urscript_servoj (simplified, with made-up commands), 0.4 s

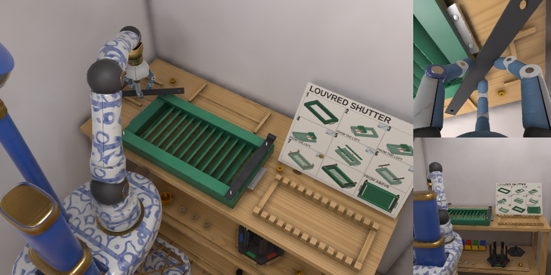R joints -19 21 11 95 -4 64 -4, 468 215 102, 1 1 -100, 81 58 1, 37, tips 0 -23 148, 23 15 147, -24 16 147. Torso joints 458. Base. Camera -328 -629 1220, 51 36 -78, 54 -84 -3
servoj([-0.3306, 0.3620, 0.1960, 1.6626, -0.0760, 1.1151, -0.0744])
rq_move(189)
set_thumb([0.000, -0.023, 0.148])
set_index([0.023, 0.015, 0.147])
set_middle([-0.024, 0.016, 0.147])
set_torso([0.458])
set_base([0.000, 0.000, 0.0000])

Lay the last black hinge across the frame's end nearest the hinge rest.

servoj([-0.3711, 0.3058, 0.0993, 1.7364, -0.0347, 1.0962, 0.3997])
rq_move(215)
set_thumb([0.000, -0.007, 0.140])
set_index([0.018, 0.004, 0.143])
set_middle([-0.019, 0.004, 0.144])
